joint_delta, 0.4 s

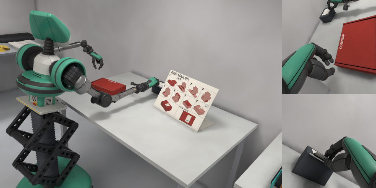R joints 48 7 1 54 -46 -2 51, 808 -303 89, 81 -10 -58, 57 -8 81, 0, tips 15 41 124, 23 53 125, 6 53 125, -9 40 59, -21 40 54. L joints 82 49 -64 96 83 -67 -4, 574 141 170, 0 -1 -100, -69 73 -1, 12, tips 15 -33 124, 24 -60 125, 6 -60 125, -10 -40 66, -22 -39 60. Torso joints 219. Base. Camera -749 -1346 858, 72 55 -42, 63 -77 6

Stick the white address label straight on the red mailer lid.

R510588364572626403522500t501509497i499494498m499496498r500501497l500501498 L500500500500500500499501t500499500i500499500m501500500r500499500l500500500 B500500500
